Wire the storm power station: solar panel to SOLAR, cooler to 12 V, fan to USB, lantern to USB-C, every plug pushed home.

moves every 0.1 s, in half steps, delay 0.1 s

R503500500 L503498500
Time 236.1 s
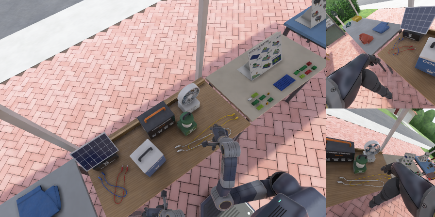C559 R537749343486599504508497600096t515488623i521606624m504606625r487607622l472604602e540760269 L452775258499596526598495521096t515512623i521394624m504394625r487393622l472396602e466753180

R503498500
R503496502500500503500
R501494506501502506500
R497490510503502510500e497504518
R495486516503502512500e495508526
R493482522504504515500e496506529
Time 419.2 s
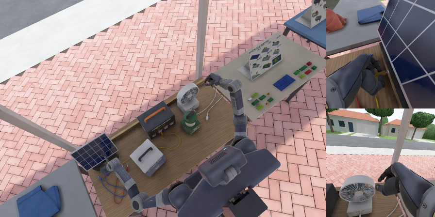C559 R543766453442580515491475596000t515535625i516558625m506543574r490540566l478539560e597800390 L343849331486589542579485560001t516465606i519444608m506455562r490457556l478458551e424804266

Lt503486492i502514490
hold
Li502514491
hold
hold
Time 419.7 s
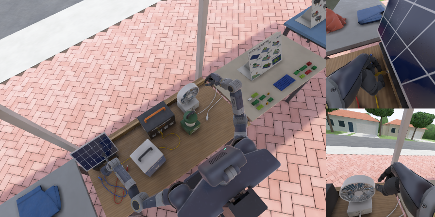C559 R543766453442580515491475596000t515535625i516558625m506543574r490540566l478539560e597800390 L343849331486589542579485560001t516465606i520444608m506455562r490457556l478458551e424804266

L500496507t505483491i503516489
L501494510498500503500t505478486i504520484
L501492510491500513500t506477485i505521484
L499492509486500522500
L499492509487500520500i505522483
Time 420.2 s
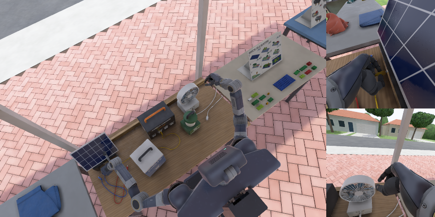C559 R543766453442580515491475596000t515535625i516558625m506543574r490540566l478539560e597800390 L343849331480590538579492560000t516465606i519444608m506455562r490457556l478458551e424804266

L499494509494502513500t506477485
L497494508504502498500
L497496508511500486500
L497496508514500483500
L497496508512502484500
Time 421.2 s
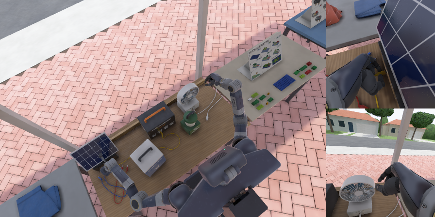C559 R543766453442580515491475596000t515535625i516558625m506543574r490540566l478539560e597800390 L343849332495588548576473559000t515464606i519444608m506455562r490457556l478458551e422803267

L499496509500500504500
L499494509491500518500
L499494509485502524500
L499494509489502517500
hold
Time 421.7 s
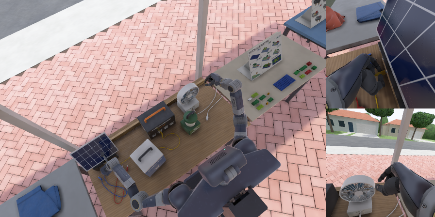C559 R543766453442580515491475596000t515535625i516558625m506543574r490540566l478539560e597800390 L343849332487590542578483560000t516464606i519444608m506455562r490457556l478458551e423804267

L497494508
hold
hold
L499490509493500515500
L501486510484500525500
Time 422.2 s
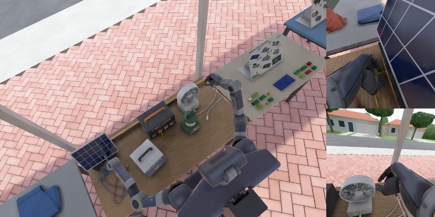C559 R543766453442580515491475596000t515535625i516558625m506543574r490540566l478539560e597800390 L343849332485590541579486560000t516464606i519444608m506455562r490457556l478458551e423804267

L501486510484502525500
L500486512490502520500
hold
L499488509503502499500
L499490509509502489500e491484504
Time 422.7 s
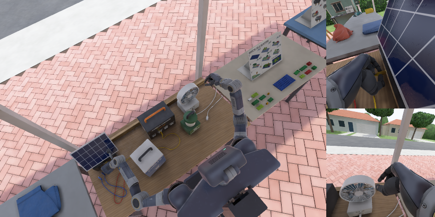C559 R542766453442580515491475596000t515535625i516558625m506543574r490540566l478539560e597800390 L342848332471590532579504561000t516464606i519444608m506455562r490457556l478458551e424805267

L497492508515502481500
L497492508521500475500
L497494508523500472500
L496496507522502473500
L497498505517502477500
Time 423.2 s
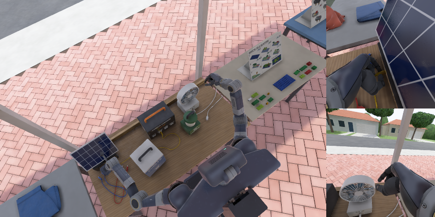C559 R543766453442580515491475596000t515535625i516558625m506543574r490540566l478539560e597800390 L343848333491589545577477560000t516464606i519444608m506455562r490457556l478458551e423803268

L498498506512502484500
L498498506
L498498506500500504500
L500498504492500512500
L500498504487500520500
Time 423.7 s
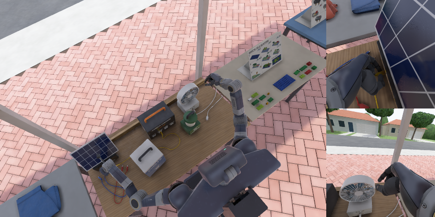C559 R543766453442580515491475596000t515535625i516558625m506543574r490540566l478539560e597800390 L343849333497587550576469558000t516464606i519444608m506455562r490457556l478458551e422802269

L501496506484500525500
L501494506489500517500
L498494506496500507500
Lt506478486
hold
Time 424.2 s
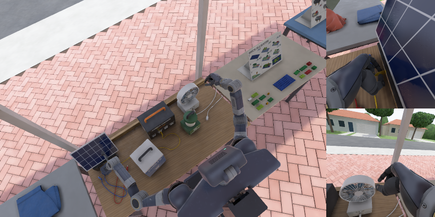C559 R543766453442580515491475596000t515535625i516558625m506543574r490540566l478539560e597800390 L343849333486590542578485560000t516464606i519443609m506455562r490457556l478458551e423804268

hold
L497492508
L496490510
hold
L496492510e495490504
L496494510e495490504
L496496507
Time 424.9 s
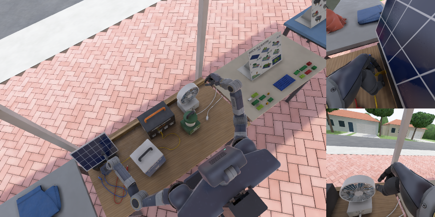C559 R543766453442580515491475596000t515535625i516558625m506543574r490540566l478539560e597800390 L343849333486590542578485560000t516464606i519443609m506455562r490457556l478458551e423803268

hold
hold
L495494508
hold
Li506522481
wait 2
L499494502
L501496498
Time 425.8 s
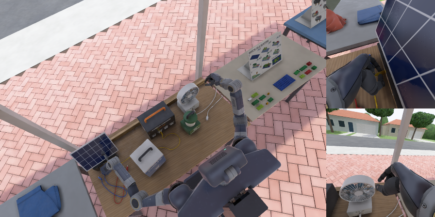C559 R543766453442580515491475596000t515535625i516558625m506543574r490540566l478539560e597800390 L342849333486590542578485560000t516464606i518443609m506455562r490457556l478458551e423803268

L504498493
L506500490
L506498490500500500500
hold
L503498492
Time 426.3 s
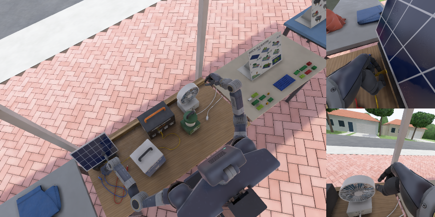C559 R543766454443580515491475596000t515535625i516558625m506543574r490540566l478539560e597800390 L343849332485589542579485559000t519464606i518444608m506455562r490457556l478458551e423804266

hold
hold
hold
L499498497
L496498502
L496496502
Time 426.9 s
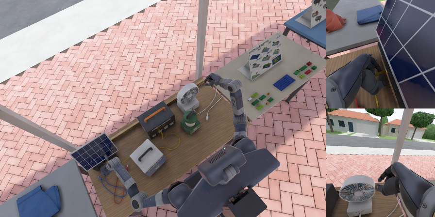C559 R543766454442580515491475596000t515535625i516558625m506543574r490540566l478539560e597800390 L343849332486590542579485559000t519464606i519444608m506455562r490457556l478458551e423804266

hold
hold
Lt502488494i503513492
Lt501500500i500501500
Lt501502500i500499500
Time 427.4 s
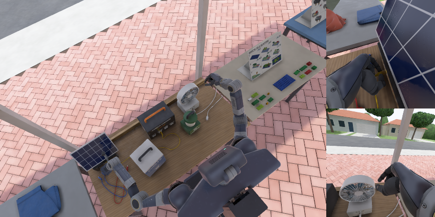C559 R543766453442580515491475596000t515535625i516558625m506543574r490540566l478539560e597800390 L343849332486590542579485560000t518465606i518444608m506455562r490457556l478458551e423804267

L497498501t501503500i500497500
Lt501504501i500496499
Lt500507500i499492499m500501503r500501502l500501501
Lt499506500m500501506r500503503l501503503
Lt499502500r500502506l500501504
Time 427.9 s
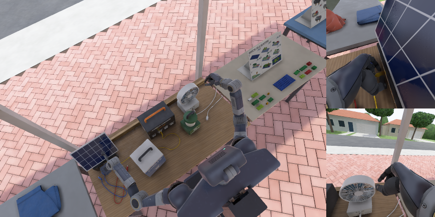C559 R542766454442580515491475596000t515535625i516558625m506543574r490540566l478539560e597800390 L342849333485590542579485560010t518472607i518437608m506455564r490458557l478459551e423803267

Lt499499500m500500506r500501504l500501503
Lm500500506r500500503l500499504
Lm500501505r500500502l501501504
Lr500500502l501501504
L503494495r500500502
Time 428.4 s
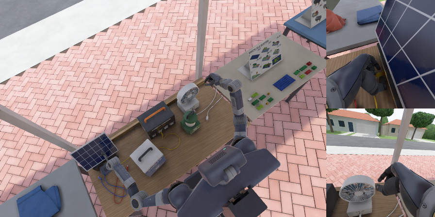C559 R543766453442580515491475596000t515535625i516558625m506543574r490540566l478539560e597800390 L342849333485590542579485560011t517472606i517434608m506457573r490460563l479460558e423803267

L506482490r500500502
L509470482r500500502
L513460473
L515462469e500494469
L513470473
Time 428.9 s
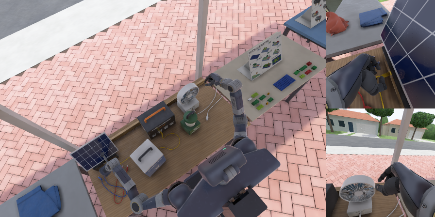C559 R543766453442580515491475596000t515535625i516558625m506543574r490540566l478539560e597800390 L344842328485589542579485560011t517472606i517434608m506457574r490460566l479461559e423803263

L508480484
L504490493
hold
hold
hold
L492508483498496506500t500499500i500501500
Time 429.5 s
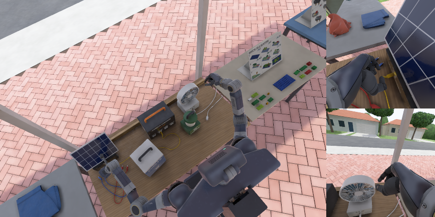C559 R543766454442580515491475596000t515535625i516558625m506543574r490540566l478539560e597800390 L345839326485590542579485560011t517472606i517434608m506457574r490460566l479461559e424803259

L482518465495492511500t501494498i501506498m500500499r500500499l500500499
L475524453493488515500t500498499i500502499m500499500r499500500l500499500
L472524451494486517500t501493498i501506498m500500498r500500498l500500498
L478520460496490514500t500501500i500501500m500500501r500500501l500500501
L483514470496492510500t500497499i501505499m500500499r500499499l500500499e503502492
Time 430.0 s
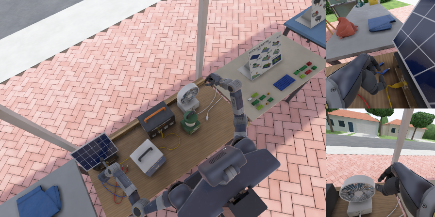C559 R543766453442580515491475596000t515535625i516558625m506543574r490540566l478539560e597800390 L340844317473589537575495566005t518468605i518438606m506456573r490460565l479461559e426806257

L492508483t499503502i499497502m500500502r500500502l500500501
L499500494499498502500r500500501
hold
Li500499500
Lt500501500
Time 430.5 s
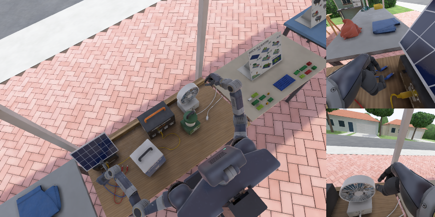C559 R543766453442580515491475596000t515535625i516558625m506543574r490540566l478539560e597800390 L337846313468588534572500569006t517468607i518437608m507457574r490460566l478461559e426806256

hold
L497506505499504502500
L487520513499508502500
L483532520500510500500
L483538520502512501500
L488536516502510501500
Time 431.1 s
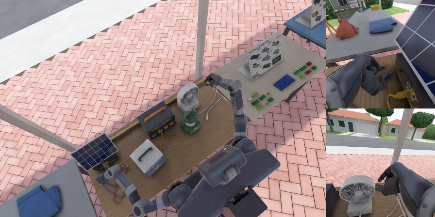C559 R543766453442580515491475596000t515535625i516558625m506543574r490540566l478539560e597800390 L334850315469588535576500566007t517469607i518437608m507457574r490460566l478461559e426806258

L493532507
L498526503
L500522500
L501518498
hold
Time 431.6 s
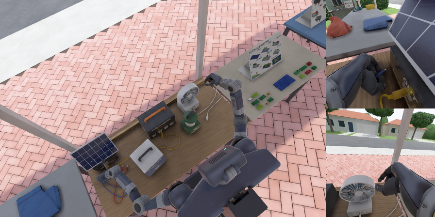C559 R543766453442580515491475596000t515535625i516558625m506543574r490540566l478539560e597800390 L332857318470588537578501562007t517469607i518437607m506457574r490460566l478461559e426808262

Lm500499500
hold
hold
L501504498t500502500i499498500
L501492498502502497500e495492492
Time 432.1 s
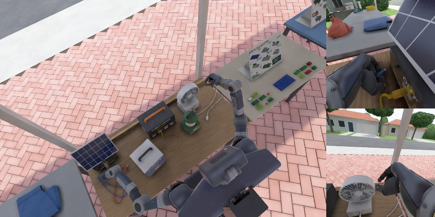C559 R543766454442580515491475596000t515535625i516558625m506543574r490540566l478539560e597800390 L332857318469588536578502562007t517469607i518437607m506456574r490460566l478461559e426808262

L499488497504508498500e497490486
L499488497503516499500i500499500
L502494497502524501500
L501498498502528501500
L500498500500528500500
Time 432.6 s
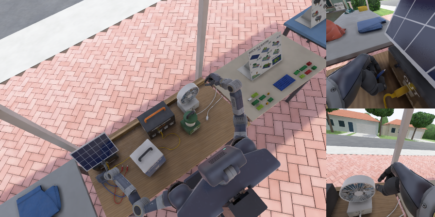C559 R543766453442580515491475596000t515535625i516558625m506543574r490540566l478539560e597800390 L332856318475588540586501551010t517471607i518435608m506456574r490460566l478461559e426807258

L500500500500526500500
L499504497500518500500
L501510498500510500500
L501514498
L503518499
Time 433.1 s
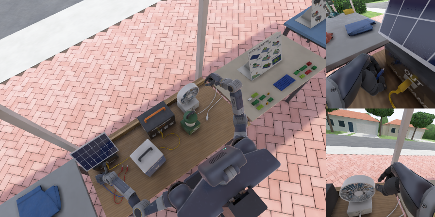C559 R543766453442580515491475596000t515535625i516558625m506543574r490540566l478539560e597800390 L332857319483588544594501535010t517471607i518435608m506456574r490460566l478461559e427807255

L503518499501500498500m500501500
hold
hold
hold
L503504499r500499501
L501494498500498496500
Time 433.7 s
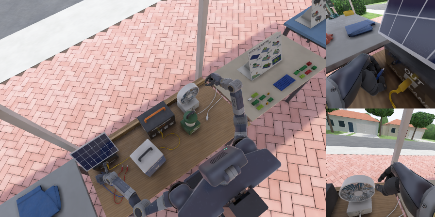C559 R543766454442580515491475596000t515535625i516558625m506543574r490540566l478539560e597800390 L332857319482588543594503534010t517471607i518435608m506457575r490460566l478461559e427807256

L501490498493496496500
L503490499483494496500
L504492500475492498500e478476527
L503494499472490499500e476472534
L503496499473492497500
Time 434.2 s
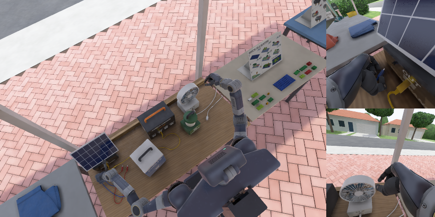C559 R542766453442580515491475596000t515535625i516558625m506543574r490540566l478539560e597800390 L332856318483593531592504538010t517471607i518435608m506457574r490459567l478461559e424804259

L503498499475492498500
L503502499482494498500
L503506499489498498500
L501510498
L501512498
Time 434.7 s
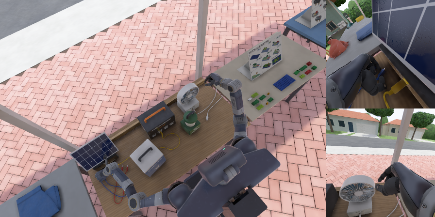C559 R543766454442580515491475596000t515535625i516558625m506543574r490540566l478539560e597800390 L332857318483598512590510542010t517471607i518435608m506457574r490459567l478461559e421800266

L503508499
hold
hold
L501502498t500496500i500504500
Li500505500
hold
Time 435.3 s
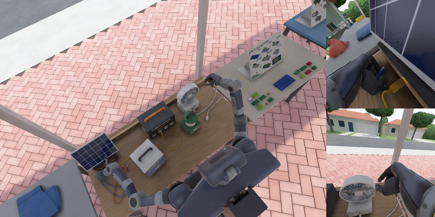C559 R543766453442580515491475596000t515535625i516558625m506543574r490540566l478539560e597800390 L332858318483598512590510542009t517470606i518436608m506457574r490459567l478461559e421800267

Lt500498501i500505500
Li500505500
Lt500498501i501505500
Lt500502500i500501499r500500499
Lt500499499i500502498m500499498r500500498l501500499
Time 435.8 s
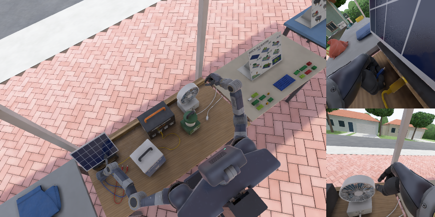C559 R543766453442580515491475596000t515535625i516558625m506543574r490540566l478539560e597800390 L332858318483598512590510542001t517466606i518442608m506457574r490459567l478461559e421800267

Lt500498498m500500497r500500497l501500497
Lt500497499i500503499m500500497r500500497
Li501503499m500500497r500500497l501500497
Lt501497500i501504499m500500497r500500497l500500498
Lm500500497r500500497l500500498
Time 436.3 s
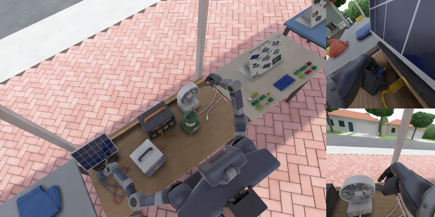C559 R543766453442580515491475596000t515535625i516558625m506543574r490540566l478539560e597800390 L332859318483598512590510542001t517465605i519443607m506457571r490460563l479461556e421800267

Lm500500497r500500497l500500498
Lt500495498i500505498m500500497l500499498
L501494498t501490495i501509495m500499498r500499498
L501486498t502486492i503513492m500499498l500499499
L501478498t502488494i502511494m500499498r500499498l500499499
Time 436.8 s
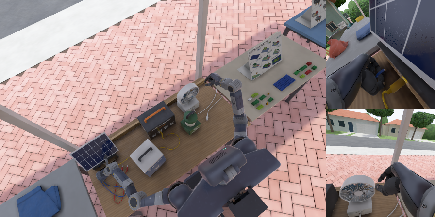C559 R543766453442580515491475596000t515535625i516558625m506543574r490540566l478539560e597800390 L332859317484598512590510542000t517465606i519445607m507456566r490459559l479460553e421800267

L504474498t502491496i502508496m500499497l500499498
L508464495t502493497i501506497r499499498
L512456493l500499499
L510460492r499499499
L507468493r500499499
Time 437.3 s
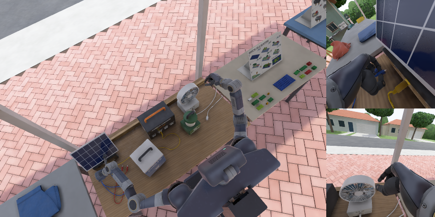C559 R543766453442580515491475596000t515535625i516558625m506543574r490540566l478539560e597800390 L334851317483598512590510542000t517464606i520445608m507455563r490458556l478459551e421799264

L504482498
L503494499
hold
hold
L507482493506504502500e501496479
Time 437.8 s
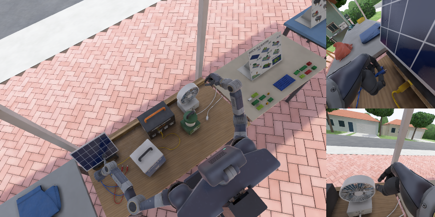C559 R542766454442580515491475596000t515535625i516558625m506543574r490540566l478539560e597800390 L334846316483598512590510542000t517464606i519445608m507455563r490457556l478458551e420798262

L511462486512508503500e507498455
L517442477519514503500e514502438
L521432475527518503500e524506430
L521422471529520502500e529504428
L521418471531522503500t502491496i501508496e529504436
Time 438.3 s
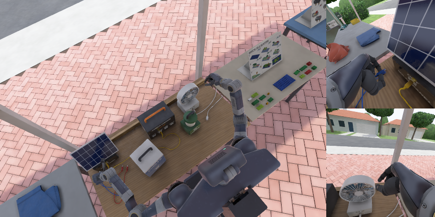C559 R543766453442580515491475596000t515535625i516558625m506543574r490540566l478539560e597800390 L338833312483594530594506533000t517465606i519445608m507455563r490457556l478458551e424798249

L523418472529520502500t502490495i501509495e528502445
L523418472528518501500t502488494i501510494e525498454
L522416473528516501500t503487493i502512493e520494461
L522416473525514502500t503485492i503513492e517492466
L521416475523512501500t502487493i502511493e513490473
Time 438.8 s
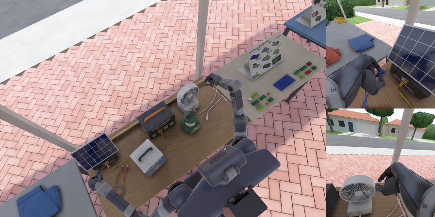C559 R542766453442580515491475596000t515535625i516558625m506543574r490540566l478539560e597800390 L344810306489582556598502518000t518464606i519445608m507455563r490457556l478458551e431798234

L521416475524510499500t502489494i502510494e510488478
L521416475524510499500t502490495i501509495e507488481
L521416475522510500500t502494497i498506496e505486484
L522416476522510500500e503486488
L522416476524510499500i500506496e502486489
